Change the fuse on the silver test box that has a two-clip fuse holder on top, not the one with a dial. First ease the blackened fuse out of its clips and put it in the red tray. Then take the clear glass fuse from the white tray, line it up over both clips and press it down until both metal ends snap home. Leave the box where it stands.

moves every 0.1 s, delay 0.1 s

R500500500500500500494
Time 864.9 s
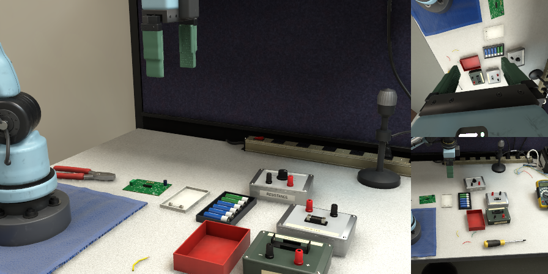C517 R485535452500600500548500588094

R503502499500502500500
R507505498500506500487
R514510495500511500500
R520515493500517500480
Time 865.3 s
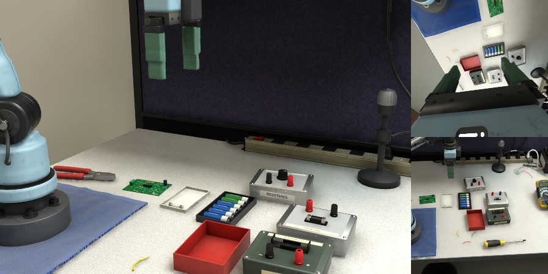C517 R487537452500600500552500585092

R527519491500520500500
R532522490500522500494
R534524489500521500500
R535525489500521500494
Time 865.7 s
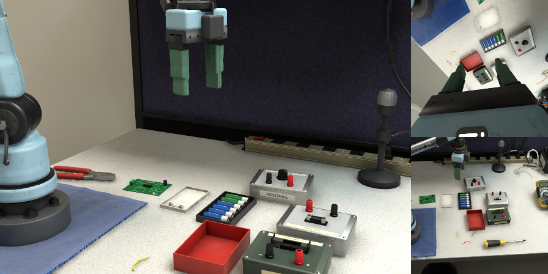C517 R497544448500600500573500568068

R535525489500521499500
R535525488500522499493
R535524488500522500500
R535525488500522500493
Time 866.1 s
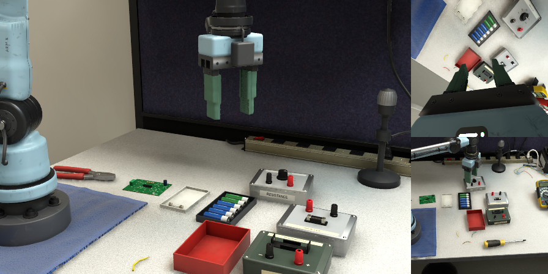C517 R511554444500600500590500544055

R535525489499522500500
R535525489499521499494
R535525489500521499500
R535525488500521499493
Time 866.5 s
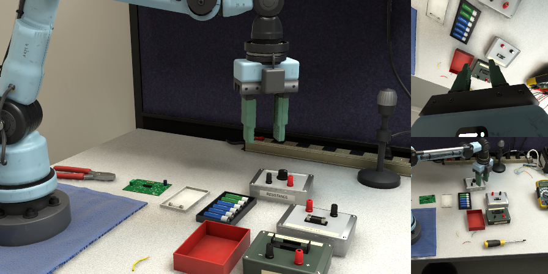C517 R525564440500600500599500516042

R534526488500522500500
R533527489500522500500
R531529490500521500500
R528531491500521499500
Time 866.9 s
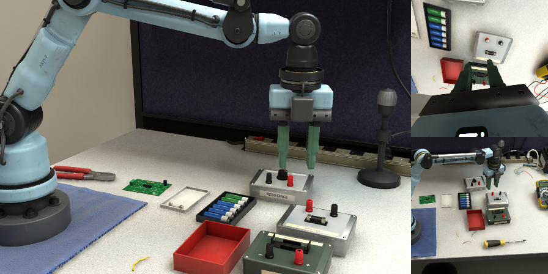C517 R538574435500600500599500487035

R522532493500521499500
R515531495500520500500
R508525497500516500500
R503517499499510500500
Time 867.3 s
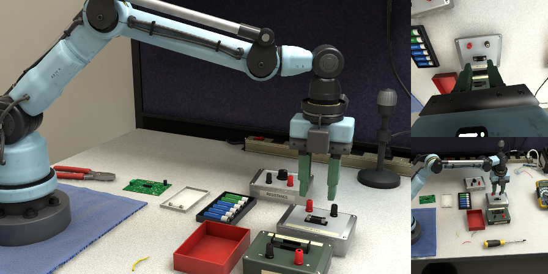C517 R546587433499600500592501460035

R501510500
R500505501500501500500
R500502500
hold
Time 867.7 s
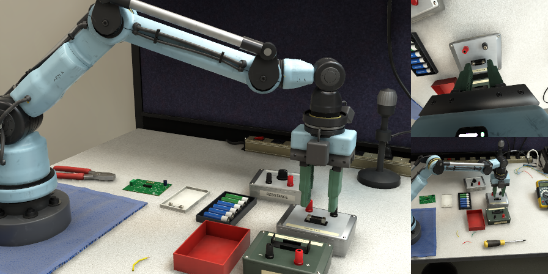C517 R546590433500600500589500455035

hold
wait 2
R499505500
R498511500
R498515500
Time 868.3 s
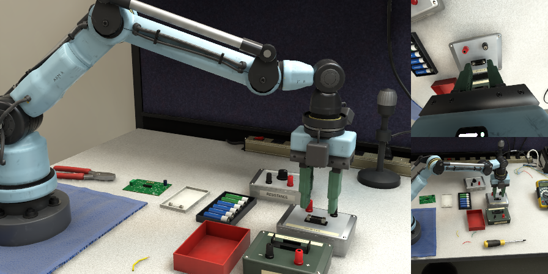C517 R546592433500600500589500455035

R498515500
R499511500
R500506500
hold
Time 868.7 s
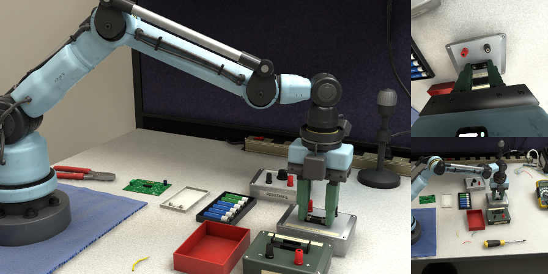C517 R545597433500600500589500455035

hold
R500500500500500500487
hold
hold
hold
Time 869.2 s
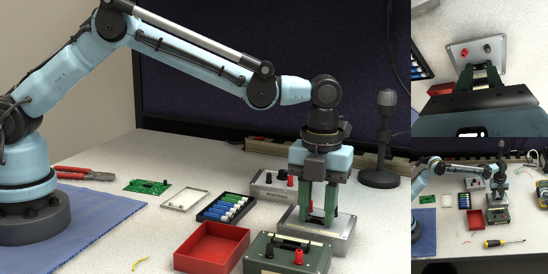C517 R545597433500600500589500455031

hold
R500502500500500499500
R500503500499500498500
R500503500497500495500
R500502500495500492500
R499501500494500488500
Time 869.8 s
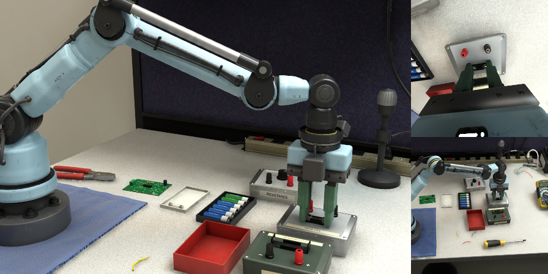C517 R545597433502600499589498455031

R499501501493500485500
R499501501492500484500
R499501501491500483500
R499501501491500483500
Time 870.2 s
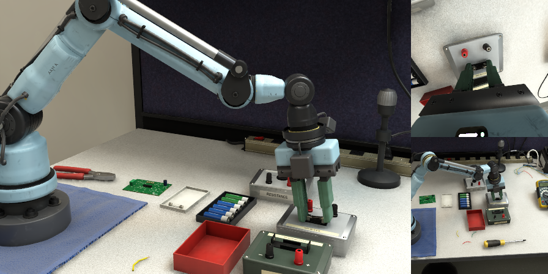C517 R545596433519598490587479455031

R499501501491500483500
R499501501493500485500
R499501501494500488500
R500499501496500492500
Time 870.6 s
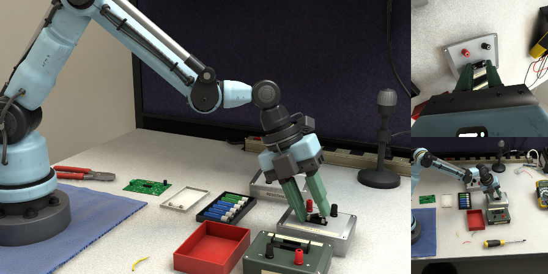C517 R545595433540589480580455459031

R500496500498500497500
R501491500501500503500
R501487500504500507500
R501486499506500511500
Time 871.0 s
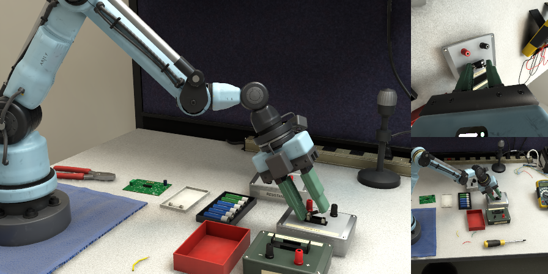C517 R545593433545587477577450461031

R501487499507500513500
R501491500505500510500
R500496500
hold
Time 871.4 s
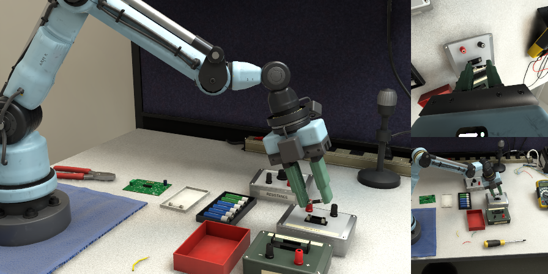C517 R545588433531594484583465457031

hold
R492497498501500502500
R483495495502500504500
R468494491504501507500
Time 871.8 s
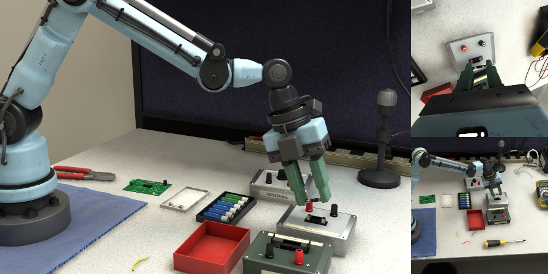C517 R543587432529595485584468457031

R457495488504501508500
R448497485504501509500
R445500484504501509500
R444502484505501509500
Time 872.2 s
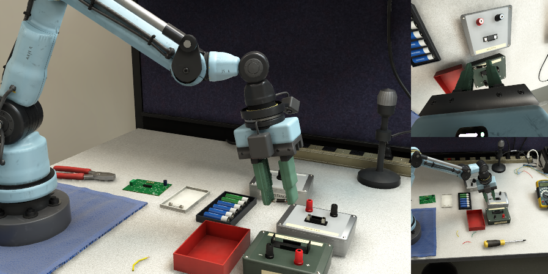C517 R527586428519598490586478455031

R444505485505501509500
R451512487505501509500
R459520489504501509500
R476522494504501508500
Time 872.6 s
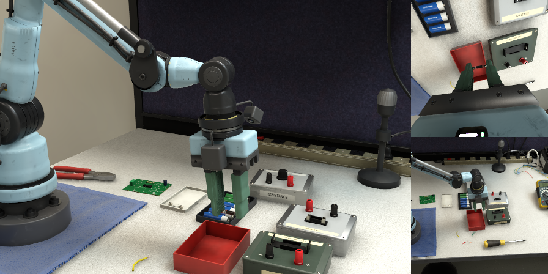C517 R506589422508600496588491452031

R488520498503500507500
R497512500
R500505500
hold
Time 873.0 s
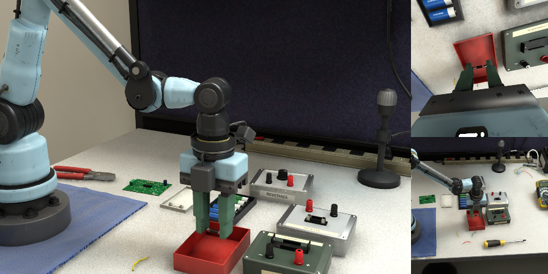C517 R502595421500600500588500452031

hold
hold
R500509499
R499518499
R499524498
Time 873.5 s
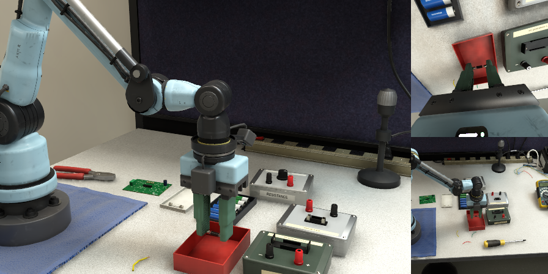C517 R502598421500600500588500452031

R499523499
R500515499
R500507500500500500510
R500502500500500500508
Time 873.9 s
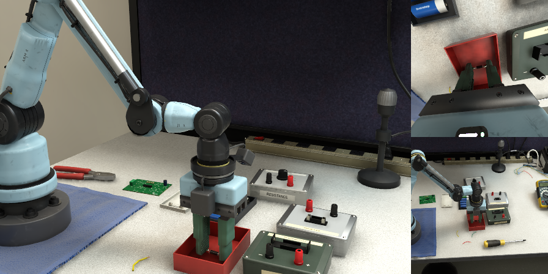C517 R502605420500600500588499452031

hold
hold
hold
hold
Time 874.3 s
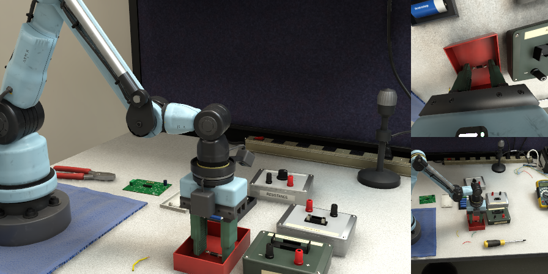C517 R501605420500600500588499452039

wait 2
R500491500
R500480500
R499465502
R498456506500500500495
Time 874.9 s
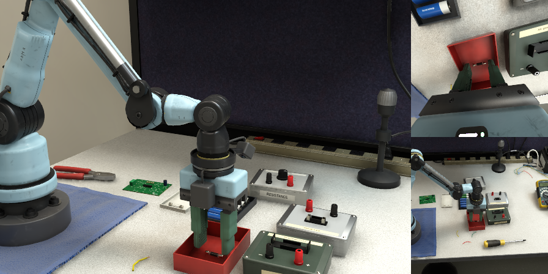C517 R501600420500600500588499452039

R492460522
R487472538
R482486550
R480495555
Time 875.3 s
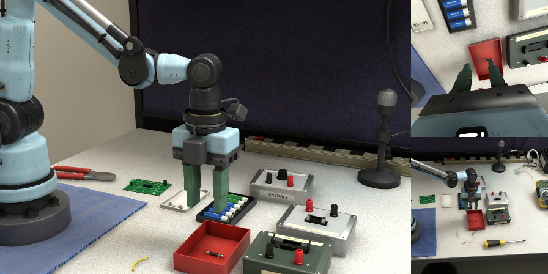C517 R498587430501600499588499452036

R479500557
R480501557
R480503556
R481507554
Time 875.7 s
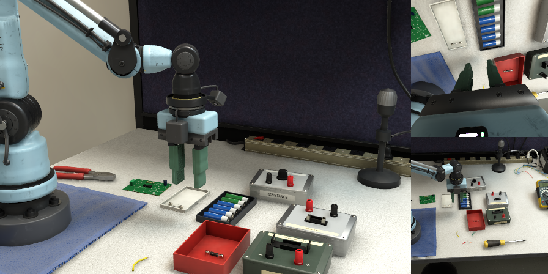C517 R490586452501600499588499452034

R485521543
R490533528
R495533514
R498524505
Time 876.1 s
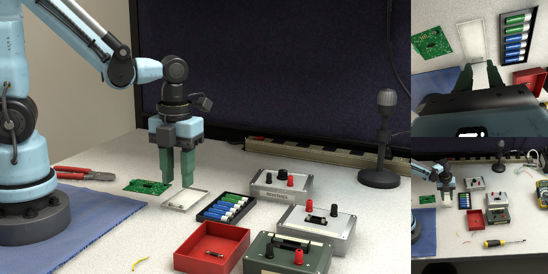C517 R485595467500600499588499452034

R500513501
R500507500
hold
hold
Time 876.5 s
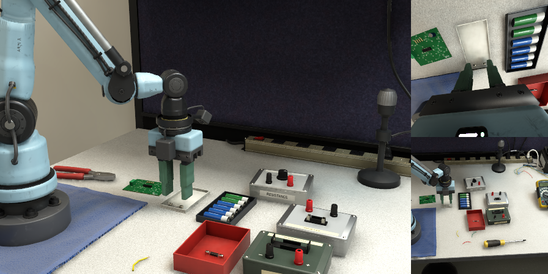C517 R484600467500600499588499452034

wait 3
R500501500
R500503500
R500504500
R500505500
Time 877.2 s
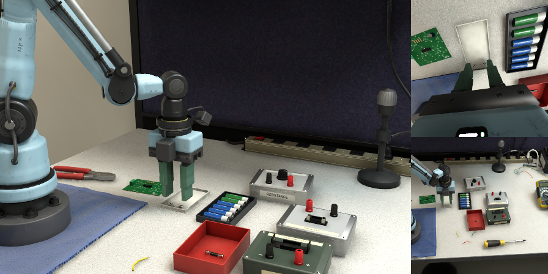C517 R484601467500600500588500452034

R500505500
R500505500
R500505500
R500505500
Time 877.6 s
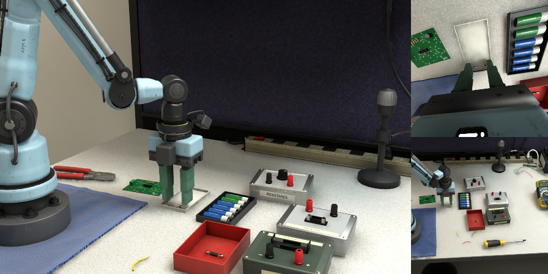C517 R484603467500600500588500452034

R500505500
R500505500
R500504500
R500500500
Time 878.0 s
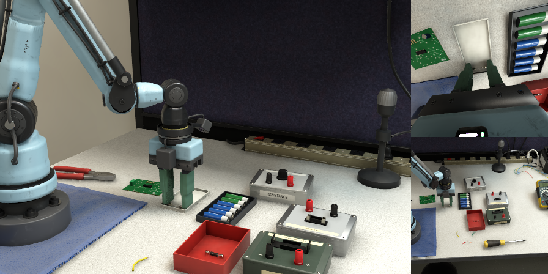C517 R484604467500600500588499452034

hold
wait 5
R500501500
R500502500
R500503500
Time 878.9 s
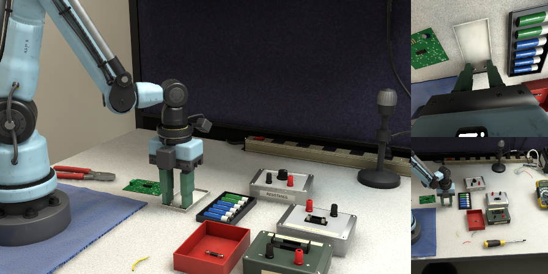C517 R484604467500600500588500452034

hold
R500502500
hold
R500500500500500500491
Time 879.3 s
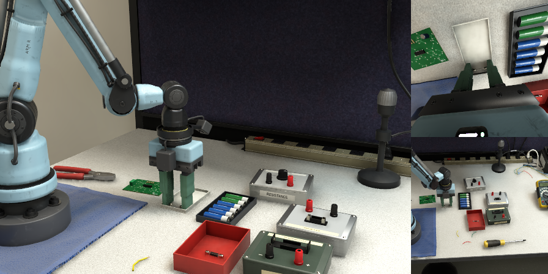C517 R484605467500600500588500452034

hold
hold
hold
hold
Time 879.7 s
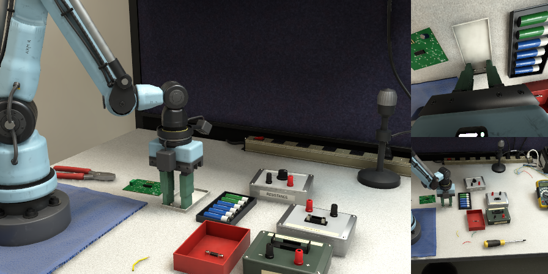C517 R484605467500600500588500452031

hold
R500491500
R501480500
R504466498
R510457494
R522458487
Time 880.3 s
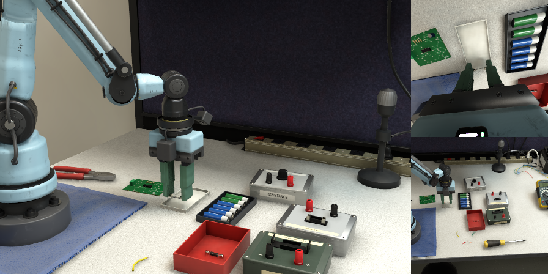C517 R485598467500600500588500452031

R535467480
R546481475500499500500
R552492472
R553499471
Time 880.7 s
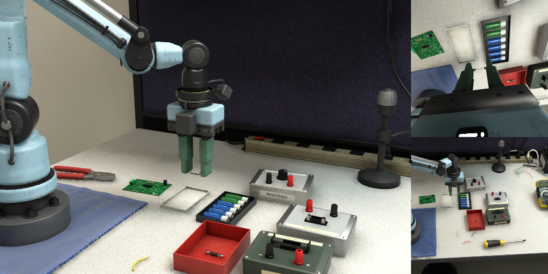C517 R497585460500600500588500452031

R553501470
R553501470
R553501471
R553501471500499500500
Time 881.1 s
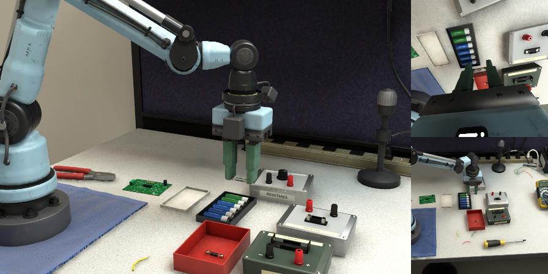C517 R517585449499600500588500453031

R552502471
R550505473
R545508476
R531512483
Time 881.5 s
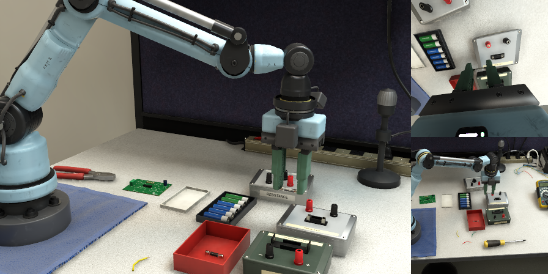C517 R537585438499600500589501454031

R516514491500499499500
R506511497
R502506500
hold
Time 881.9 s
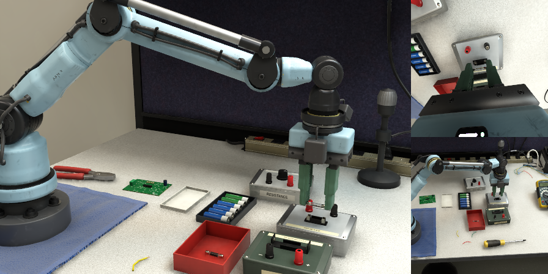C517 R546590433499600500589501454031

hold
hold
R500500500
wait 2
R500508500
R501514501
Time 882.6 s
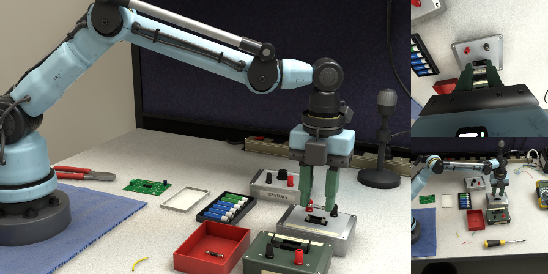C517 R546591434500600500589500454031

R501513501
R500507501500500500510
R500503500500500500504
R500500500
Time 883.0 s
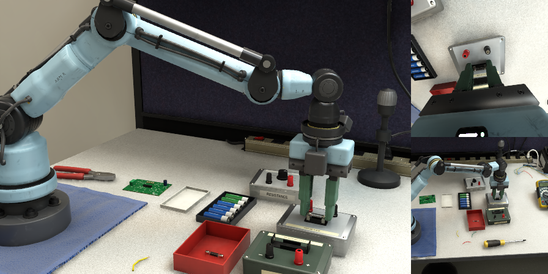C517 R546595434500600500589500454031

R500497500
R499495500
R495495502
R491497505
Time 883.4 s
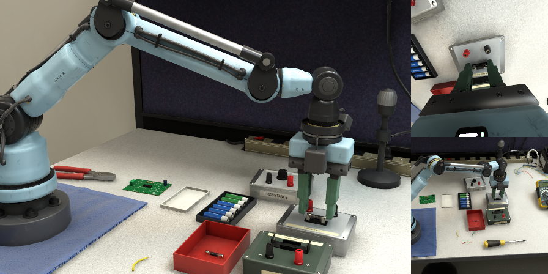C517 R546594434500600500589500454035

R488499507
R488501506
R492504504
R497506502
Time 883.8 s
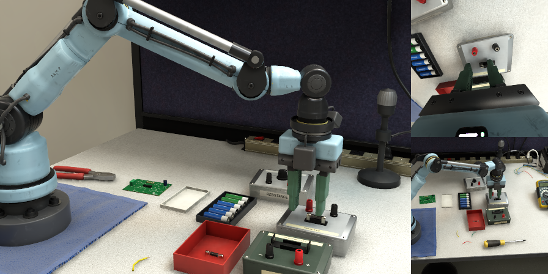C517 R541594436500600500589500454035

R500506501
R500505500
R500506500
R500506500
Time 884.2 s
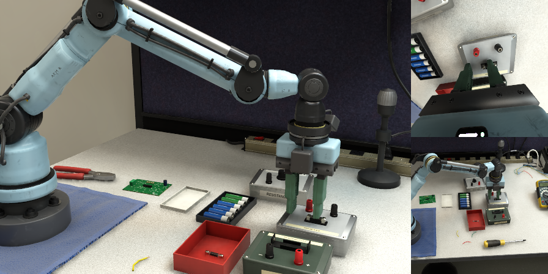C517 R541595436500600500589500454035

hold
hold
R500495500
R500484500500500501516
R500468500
